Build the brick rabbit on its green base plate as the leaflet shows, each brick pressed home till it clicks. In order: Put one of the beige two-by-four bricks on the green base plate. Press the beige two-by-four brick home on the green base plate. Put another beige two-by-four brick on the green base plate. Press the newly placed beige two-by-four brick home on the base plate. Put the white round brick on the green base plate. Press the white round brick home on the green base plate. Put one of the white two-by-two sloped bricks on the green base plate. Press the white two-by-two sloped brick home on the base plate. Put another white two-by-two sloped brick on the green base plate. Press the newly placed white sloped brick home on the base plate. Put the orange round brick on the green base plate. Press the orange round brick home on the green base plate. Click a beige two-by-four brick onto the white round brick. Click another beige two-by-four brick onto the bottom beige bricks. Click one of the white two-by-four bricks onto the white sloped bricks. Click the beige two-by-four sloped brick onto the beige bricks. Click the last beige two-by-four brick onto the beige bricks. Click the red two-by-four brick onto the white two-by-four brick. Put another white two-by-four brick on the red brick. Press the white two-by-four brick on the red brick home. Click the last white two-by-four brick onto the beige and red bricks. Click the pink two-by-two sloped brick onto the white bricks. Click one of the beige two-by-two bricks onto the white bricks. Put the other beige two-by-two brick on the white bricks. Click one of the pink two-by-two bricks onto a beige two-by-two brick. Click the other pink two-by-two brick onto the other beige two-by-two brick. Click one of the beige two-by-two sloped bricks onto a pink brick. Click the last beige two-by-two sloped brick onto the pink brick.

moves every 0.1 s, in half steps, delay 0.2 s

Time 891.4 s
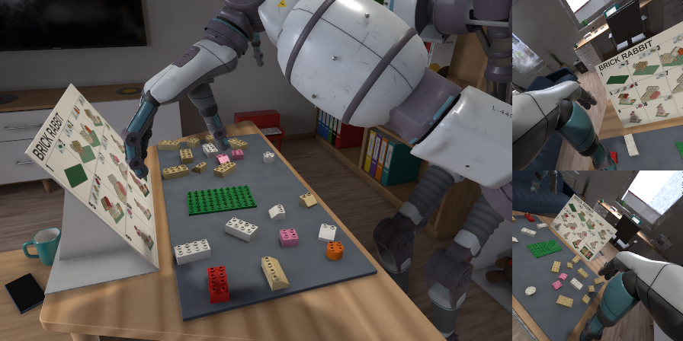C528 R490551524500600500417500444119t521486652i530630654m506630655e576411573 L474557373500600500582500557119t522514652i530370654m506370654e591548341

hold
B501500494
B502499480
B504497461
B505496445
B506495437
B506495437
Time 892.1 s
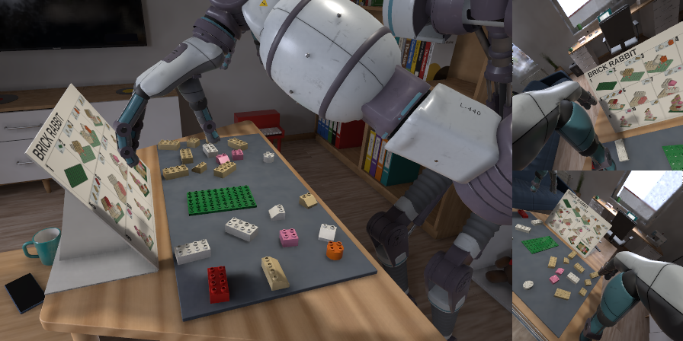C528 R493551539500600500412500452119t521486652i530630654m506630655e583411580 L463557390500600500587500549119t522514652i530370654m506370654e577548347

B505496445
B504497460
B502499479
hold
hold
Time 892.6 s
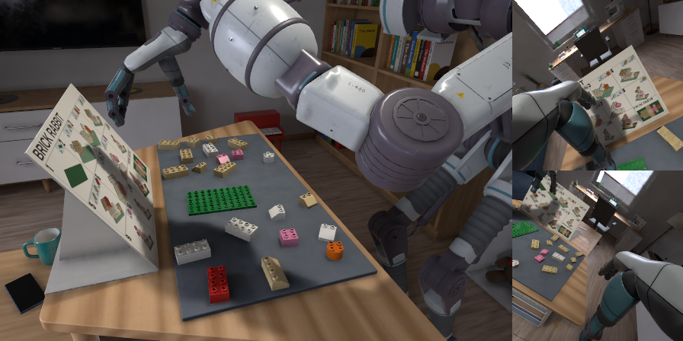C528 R503551566500600499406500467119t521486652i530630654m506630655e598412591 L449557423500600499594500534119t522514652i530370654m506370654e555548362

hold
hold
hold
hold
hold
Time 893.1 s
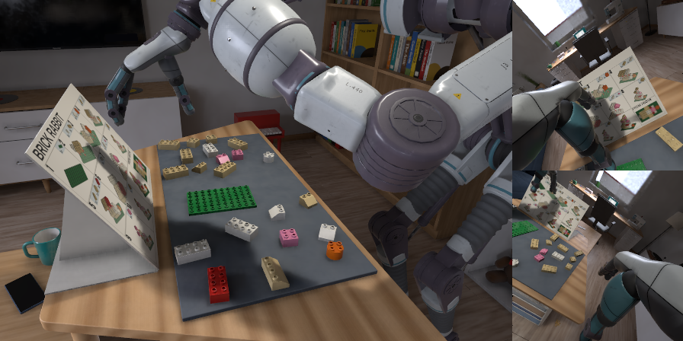C528 R503551565500600500406500467119t521486652i530630654m506630655e599411591 L449557423500600500594500534119t522514652i530370654m506370654e554548362

hold
hold
R500502500 L500502500
Re497500510 Le504496500
Re494498519 L500502500e506492501
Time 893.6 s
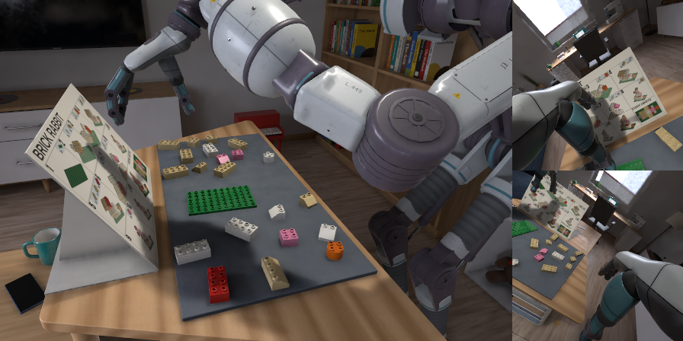C528 R503551565500600500406500467119t521486652i530630654m506630655e599411591 L449557423500600500594500534119t522514652i530370654m506370654e554548362

Re490498526 Le509486500
Re489498533 L502506501e512484500
R500502500e486500538 L500504500e513480501
Re484500541 Le515476502
Re483500543 Le517474503
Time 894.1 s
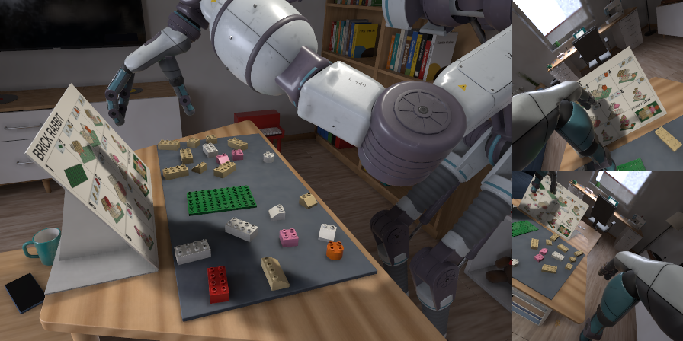C528 R503551565500600500406500467119t521486652i530630654m506630655e597411596 L449557423500600500594500534119t522514652i530370654m506370654e555545362

R500502500e485502544 Le517472503
Re485502544 Le517472503
Re484502541 Le519470503
Re486502538 Le519468503
R502500501e488502534 Le516470504
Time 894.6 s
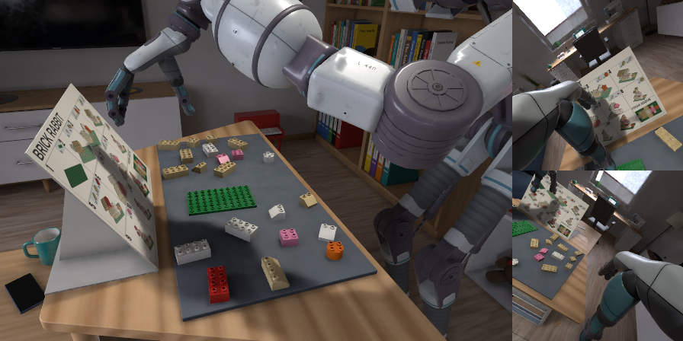C528 R503552565500600500406500467119t521486652i530630654m506630655e593411609 L449557423500600500594500534119t522514652i530370654m506370654e560537363

R500498500e491502529 L502500501e514474503
Re495502522 L500496500e511478504
R500498500 Le508484502
R500498500 L500498500
hold
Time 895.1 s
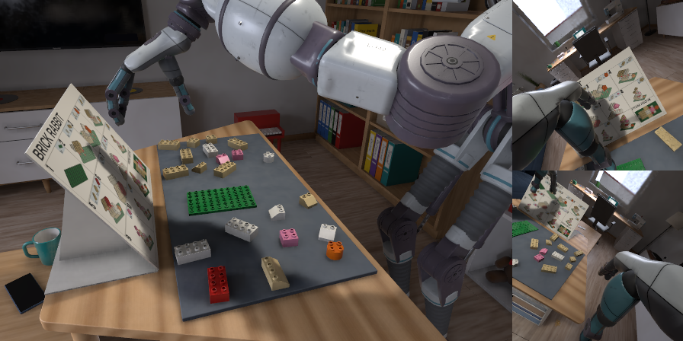C528 R503552566500600500406500467119t521486652i530630654m506630655e590412616 L449557424500600500594500534119t522514652i530370654m506370654e563530364

R500498500 L501498498
hold
hold
hold
hold
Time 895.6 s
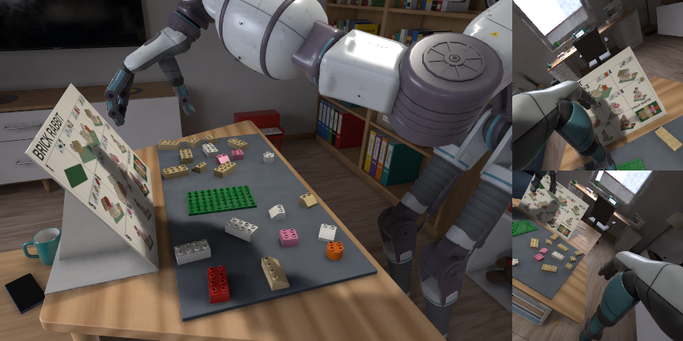C528 R503551566500600500406500467119t521486652i530630654m506630655e590412616 L449557423500600500594500534119t522514652i530370654m506370654e563530364

Li499500500m500505500
Li497500500m500529496
Li494500500m501561476
Li493500499m502562452
Lm502540449
Lm502516468
Lm501504489
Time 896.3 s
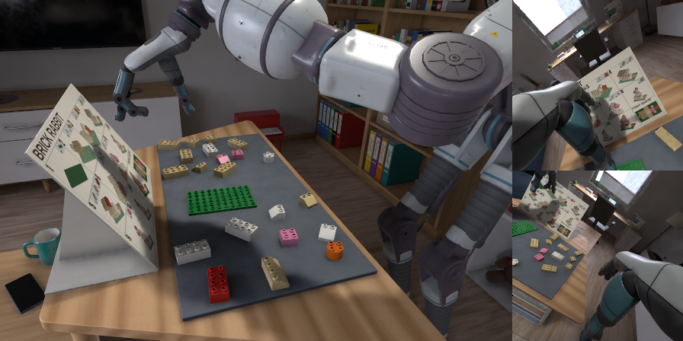C528 R503551566500600500406500467119t521486652i530630654m506630655e590412616 L449557423500600500594500534089t522514652i523373654m507437618e563530364

Lm500502493
Lt500499500i500501500
L500504504500504500500t500496501i500505500
L501508507500508500500t500493501i500507500
L499514511500512500500t500491501i500506499
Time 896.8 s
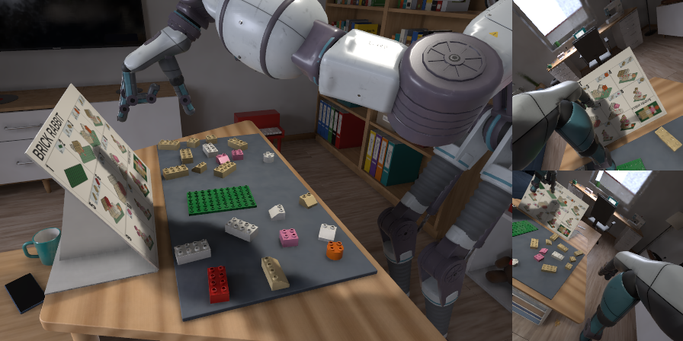C528 R503551566500600500406500467119t521486652i530630654m506630655e590412616 L449557423500600500594500534083t522513652i522376654m508445594e563530364

L498514512499514502500t500489500i500506498
L498520515500518500500t499489500i499507499
L499522518502522501500t499489500i499508500
L500528521502526501500t500490500i500510500
L498530524501528503500t500489500i500511500
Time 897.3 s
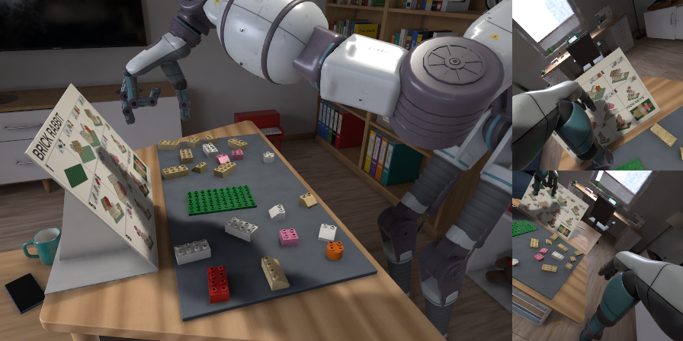C528 R503551566500600500406500467119t521486652i530630654m506630655e590412616 L449560426500600499597501523062t522499653i522388654m508446593e564531364

L499532527502530501500t500489500i500511500
L498534529502532501500t500489500i500511500e507504499
L497538530502534501500t500490500i500505500
L497538530502536501500t500491500i500505500
L499542531502536501500t501498500i501505500m500500499
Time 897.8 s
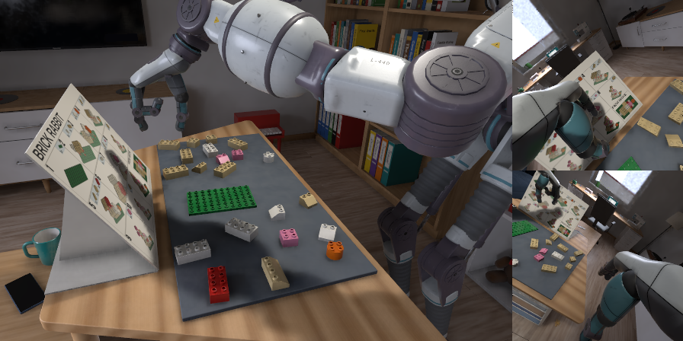C528 R503551566500600500406500467119t521486652i530630654m506630655e590412616 L448568432499600500600501498037t521483653i521405655m508446593e566534364

L498538529502536501500t500502500i500501500m501500500
L500538530502536501500t501500500i500501500
L498538529502534501500t500496500i500504500
L497538530502534501500t501486498i502515498m500500497
L497536530502536501500t500499500i499500500m499500500
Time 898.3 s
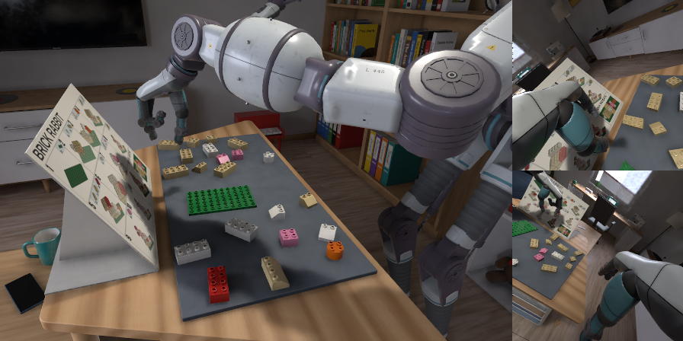C528 R503551566500600500406500467119t521486652i530630654m506630655e590412616 L448577440498600500594502467030t522477653i522409655m509446593e566536366

L499538531502536501500t499502500i499495500
L498538529500534500500t499505501i499492501
L497538530500534500500e485500526
L499536531502534501500e484500528
L499534527502532501500
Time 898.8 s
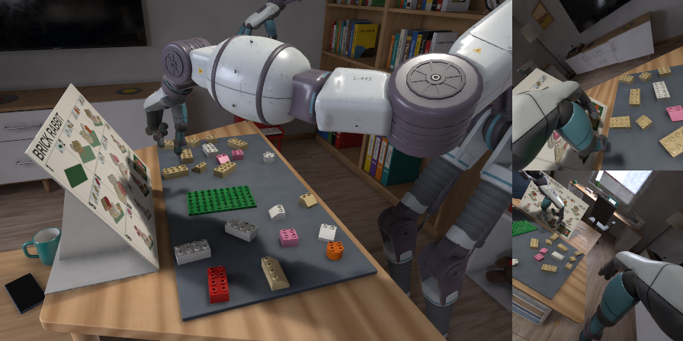C528 R503551566500600500406500467119t521486652i530630654m506630655e590412616 L447587448498600501580502440025t521473653i522411655m508446593e564537371

L497530526502530501500
L499528522500526500500
L500526521500524500500
L497522517500520500500
L498518515502516501500
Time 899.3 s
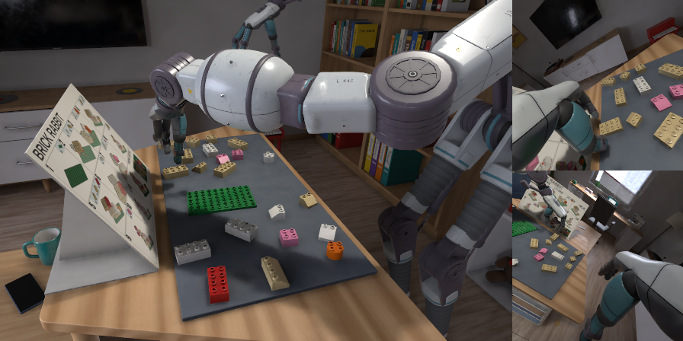C528 R503551566500600500406500467119t521486652i530630654m506630655e590412616 L447596455498600502560503420026t521474653i522410655m508446593e560538379

L499516513503514499500
L500512509500512500500
L499506506
hold
hold
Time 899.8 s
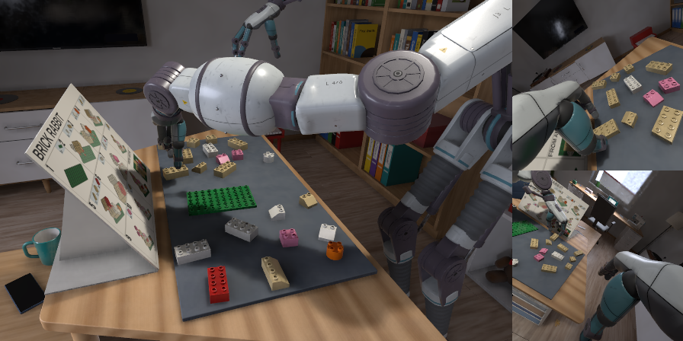C528 R503551566500600500406500467119t521486652i530630654m506630655e590412616 L446600458498600503548504412026t521474653i522410655m508446593e558539386

hold
L499514502
L497528505
L497542505
L498542503
L499538502
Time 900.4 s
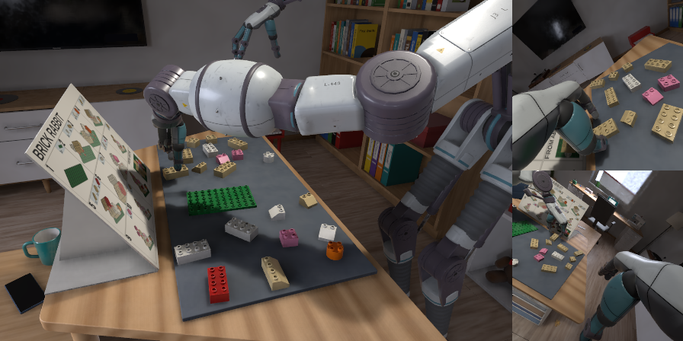C528 R503551566500600500406500467119t521486652i530630654m506630655e590412616 L446603459498600503547503412026t521474653i522410655m508446593e558540388

L500528500
L500518500
L501518498
L500518500
hold
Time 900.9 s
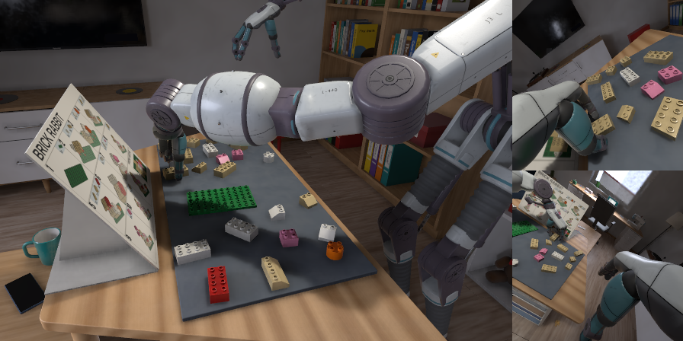C528 R503551566500600500406500467119t521486652i530630654m506630655e590412616 L446610460498600503548503412025t522474653i522410655m508446593e558542391

hold
L501518498
hold
L501510498
L504498497
L504492497504500500500t500497500i500504500
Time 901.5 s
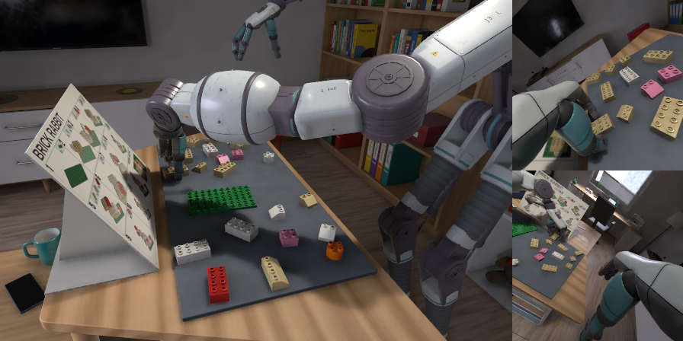C528 R504551566500600500406500467119t521486652i530630654m506630655e590412616 L446610460499600501547502412025t521474653i522410655m508446593e558541392

L502492497t500495500i500505500e503498486
Li500505500e500494491
Lt500496500i501506500
Lt500496500i501506500
Li501506500
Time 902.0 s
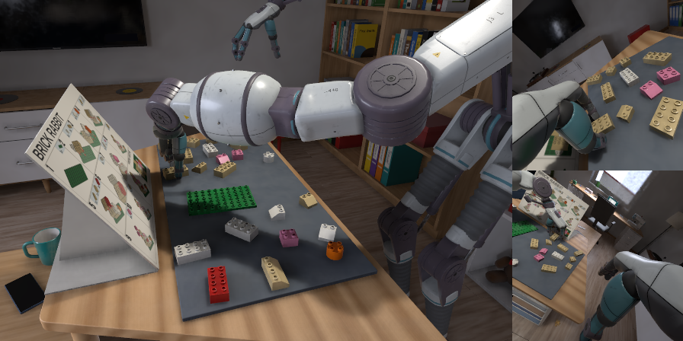C528 R503551566500600500406500467119t521486652i530630654m506630655e590412616 L446609459499600503547503412018t521469653i522415655m508446593e558541389

Lt500497499i500505499
Lt501486496i502515495m500500497
Lt503475492i504524491m500501496
Lt503471491i505526490
Lt503471491i504526491m500500496
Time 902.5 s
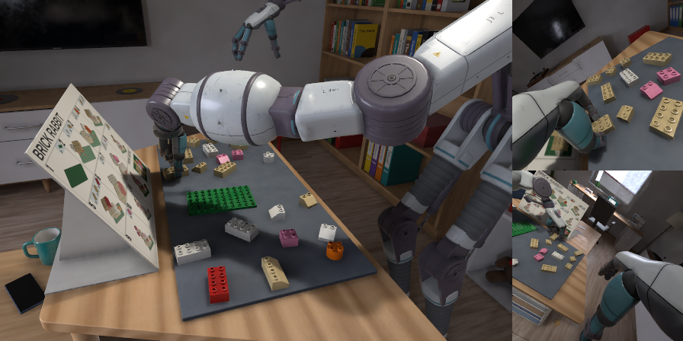C528 R503551566500600500406500467119t521486652i530630654m506630655e590412616 L446609459499600503548504412013t521467653i523421654m508446591e558541389

Lm501500496
Lm501500496
Lt504472491m500500496
hold
L500498500m500500496
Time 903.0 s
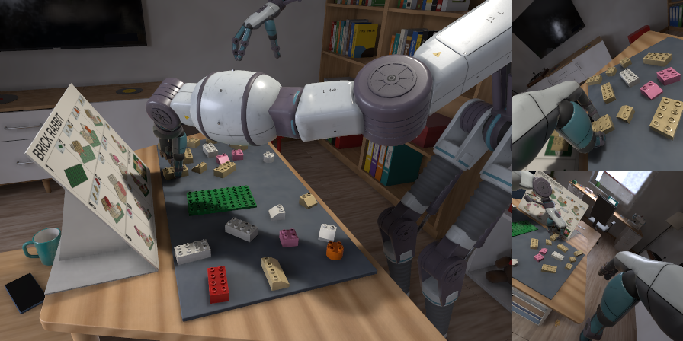C528 R503551566500600500406500467119t521486652i530630654m506630655e590412616 L446609459499600503548504412012t521466653i523420654m509446584e558541389

L500486500
L503472499
L516464488500502500500m500498498
L533466477500506500500
R501500498 L556480458500510500500
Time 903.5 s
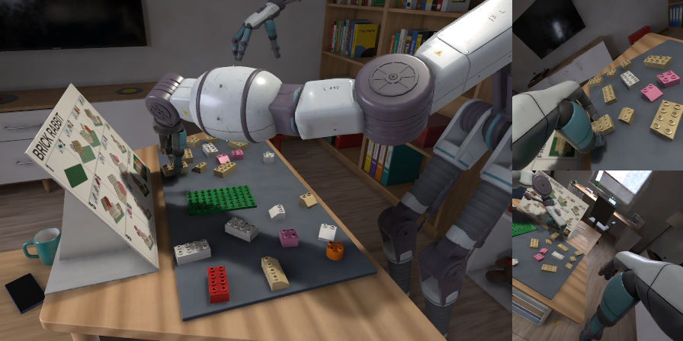C528 R503551566500600500406500467119t521486652i530630654m506630655e590412616 L447604459498600503547504412012t521466653i523420654m509446580e559540386

L570492448500514500500
L582502438501514498500
L584502439501516498500e559514418
L586504440501516498500e560508421
L583506441501516498500
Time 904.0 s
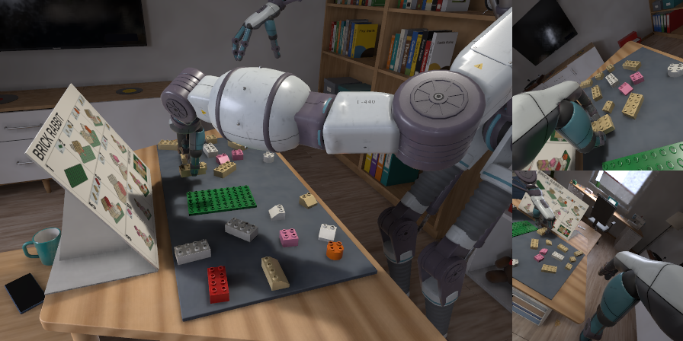C528 R503551565500600500406500467119t521486652i530630654m506630655e590412616 L462601447498600503539504408013t521466653i523420654m509444579e568543371

L575508448502514497500
L562510454500512496500
L546518466499508497500
L529524477501506498500
L515524490
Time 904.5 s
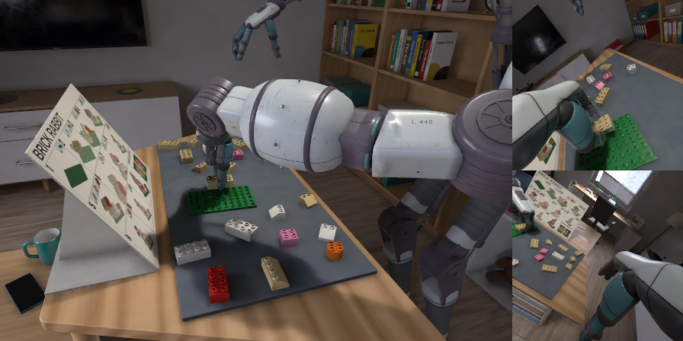C528 R503551565500600500406500467119t521486652i530630654m506630655e590412616 L481603434499600503528503404013t521466653i523420654m509444579e582546355

L505518496
hold
hold
L502504497498498499500
L503502495498496499500
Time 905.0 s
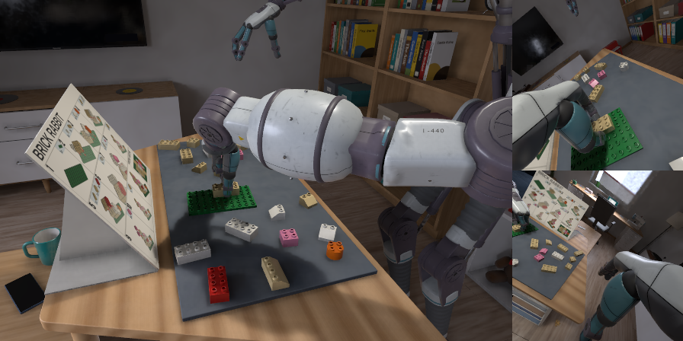C528 R503551566500600500406500467119t521486652i530630654m506630655e590412616 L483606432499600504526504404013t521465653i523420654m509444579e586548353

L501500498498498499500t505473491
L500500504500502500500
L497500501500502500500
L497500496500498500500
L500500496500500500500
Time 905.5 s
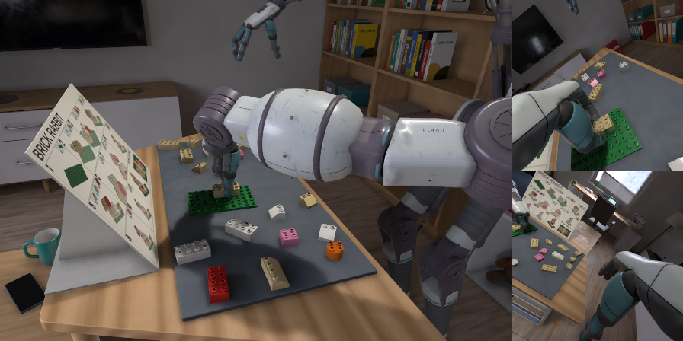C528 R503551565500600500406500467119t521486652i530630654m506630655e590412616 L484606432499600503527503404013t521465653i523420655m509444579e586547353

L504500500500502500500
L501500503500500500500
L495500504500498500500
L496502503
L500502500
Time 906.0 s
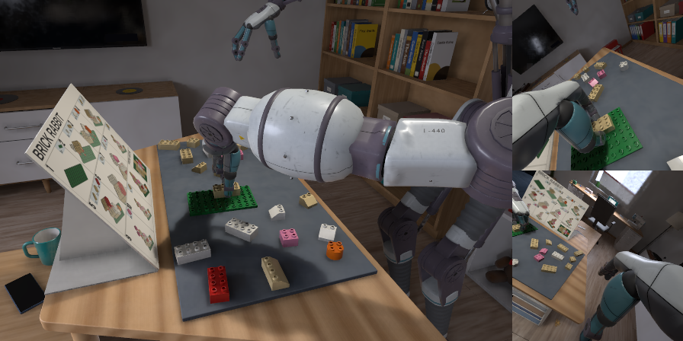C528 R503551565500600500406500467119t521486652i530630654m506630655e590412616 L483606432499600503527503404013t522465653i523420655m509444579e586547353

L504508497
L503514499
L501518498
L501522498
hold
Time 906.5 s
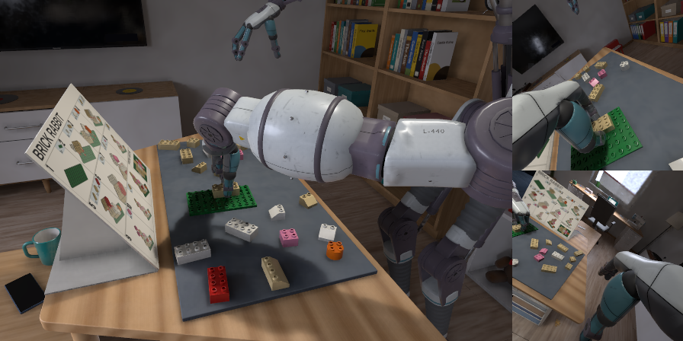C528 R503551566500600500406500467119t521486652i530630654m506630655e590412616 L483607432499600503527503404013t522465652i523420655m509444579e586548353

Lt503473492i505528490
hold
L501518498
hold
L501514498t502474492i504526491
L501504498
L501500498t501487497i502513496
Lt501500500i501500500
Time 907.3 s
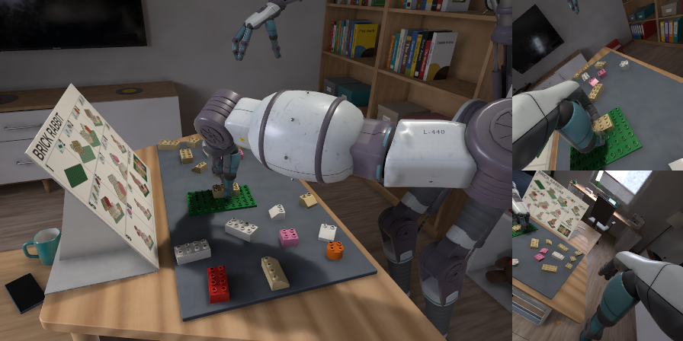C528 R504551566500600500406500467119t521486652i530630654m506630655e590412616 L483607432499600503528503404013t521465652i523420655m509444579e586548353

hold
Lt500501500i500500499
Li500501500
Lt500501500i499500500
L500500500t500505500i499496500m500500501
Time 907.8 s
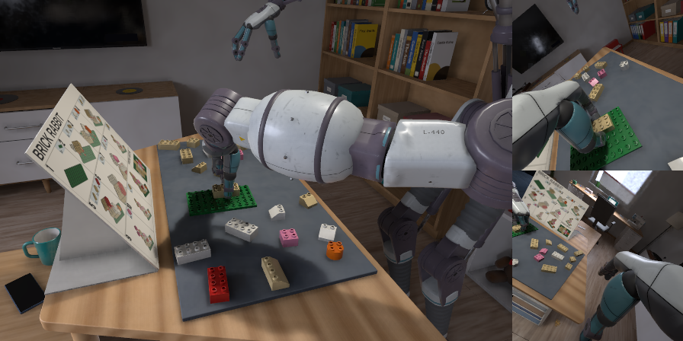C528 R503551566500600500406500467119t521486652i530630654m506630655e590412616 L484607432499600503527503404016t521467653i523417654m509444579e586548353

Lt500507500i499494500m500501506
Lt500505500i499494500m500502509
Li500497500m500502509
L500492500m500500507
L500480500m500499505e495486493
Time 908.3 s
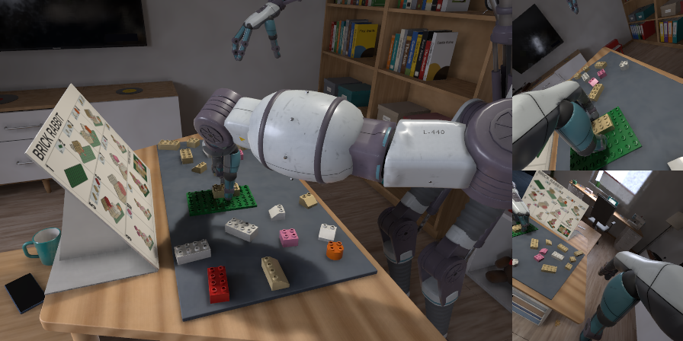C528 R503551565500600500406500467119t521486652i530630654m506630655e590412616 L484607432499600503527503404024t521473653i522411655m509446586e586548353

L498470499t500496500i500504500
L498466499502496501500i500505500
L501476503504492500500i500505500
L500488500504490500500t500497500i501505500
L498500499503490499500i501505500
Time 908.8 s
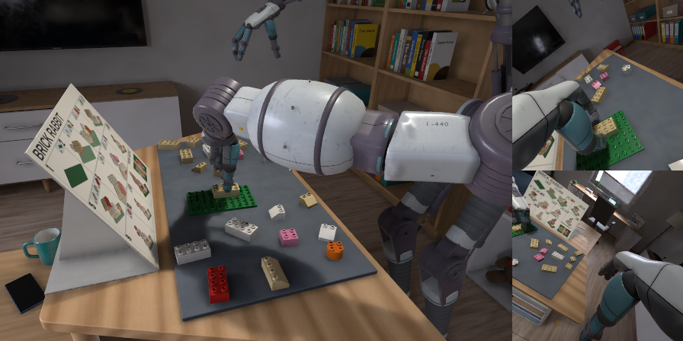C528 R503551566500600500406500467119t521486652i530630654m506630655e590412616 L483600432499600504530504405019t521470653i523415655m509446592e586545350

L498504499503490499500t500497500i501505500
L500504500504490500500t500497500i500505500
L500502500503490502500t500497500i500505500
L500502500502492501500t500497500i500505500
Lt500497500i501505500
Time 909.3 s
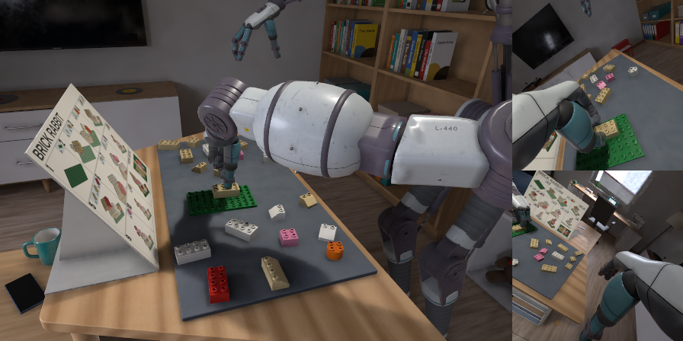C528 R503551566500600500406500467119t521486652i530630654m506630655e590412616 L483601432498600507538507408011t522466653i523423655m509446592e589547349

L500504500t500497500i501505500
Lt500496500
L500506500i500502500
L499508502497500498500t500496500
L498514503490500497500t500496500
